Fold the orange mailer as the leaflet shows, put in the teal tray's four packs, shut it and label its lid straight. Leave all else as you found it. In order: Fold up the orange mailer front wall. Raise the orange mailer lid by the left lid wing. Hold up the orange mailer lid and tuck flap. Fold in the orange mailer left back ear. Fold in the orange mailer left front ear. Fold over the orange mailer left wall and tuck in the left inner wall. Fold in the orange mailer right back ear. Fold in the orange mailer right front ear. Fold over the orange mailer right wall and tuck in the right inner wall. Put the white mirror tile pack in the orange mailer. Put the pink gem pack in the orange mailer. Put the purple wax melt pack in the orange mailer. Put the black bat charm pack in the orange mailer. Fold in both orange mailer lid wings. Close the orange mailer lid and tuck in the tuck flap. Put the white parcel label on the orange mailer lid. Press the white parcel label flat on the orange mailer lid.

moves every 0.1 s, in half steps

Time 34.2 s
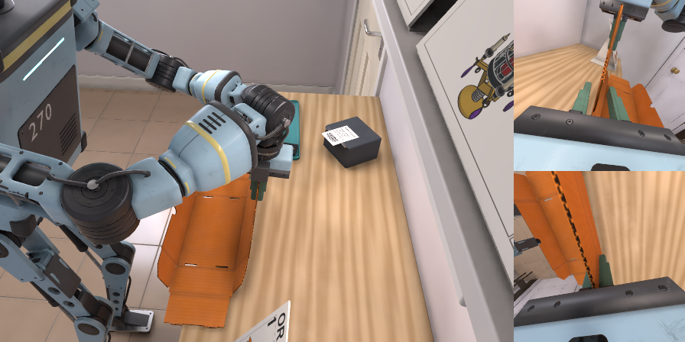C542 R500661407490600501599510492003e444616359 L503672448508513401401492491030e431664539

L493498543504502500497
L484502564516504498500
L472510565533508496490
L459524544552514495500
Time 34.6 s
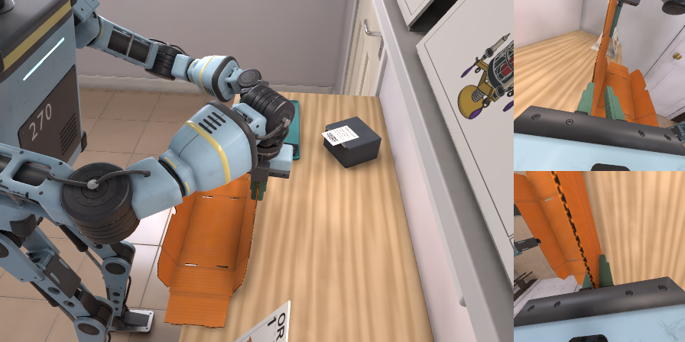C542 R500661407490600501599510492003e444616359 L498673461504531405400495495020e429660549

L454536525564516492492e523434547
L452542519568518493500
L452552514562516493494
L457576500547512494500
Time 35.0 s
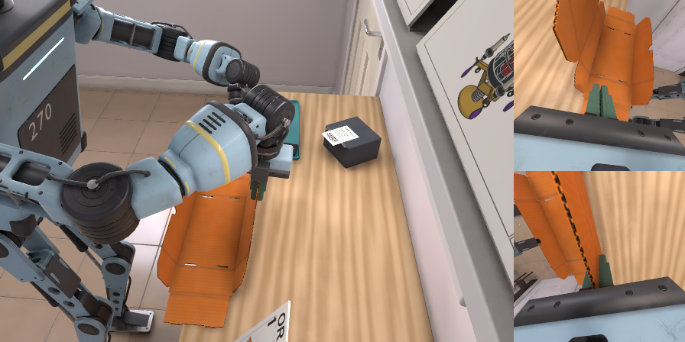C542 R500661407490600501599510492003e444616359 L489681464497567426400500505002e434648556

L463592487529508497495
R500502500 L474580482513504499500
L486560486
L495542493
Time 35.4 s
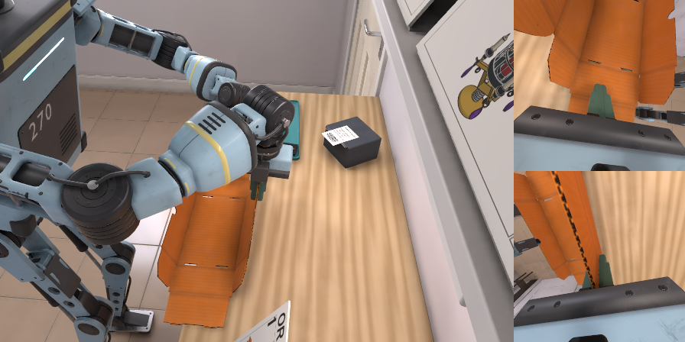C542 R500661407490600501599510492003e444616359 L483700461495577436400500508000e434652552

R494502500499500498500 L497530499
R475500503500500494500 L500514500
R459500505498500490500
R445504507499500487500
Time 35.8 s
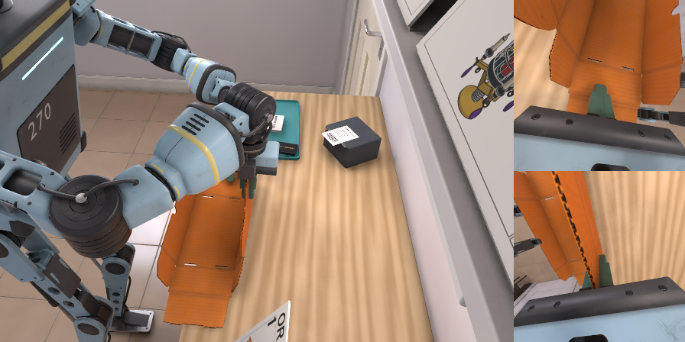C542 R494660407499600500600501491003e441617354 L483701461495576435400501508000e433653551

R436512508498500484500
R432518507497498475500
R429524506497498471500
R431532505496500467500
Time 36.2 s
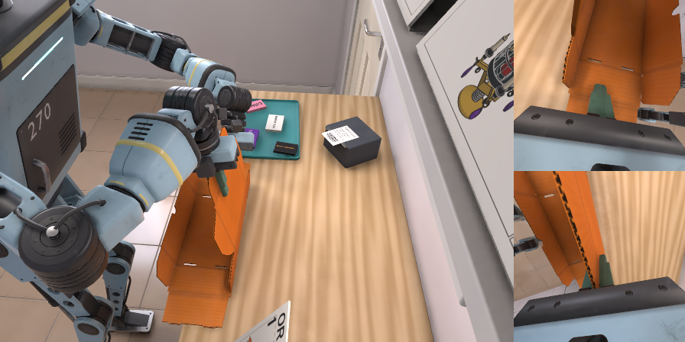C542 R480661408525597498597475492003e435620342 L483701461495576435400501508000e433653551

R436536506498500467500
R441538504497498471500
R464532501499498486500
R506516498501500513500
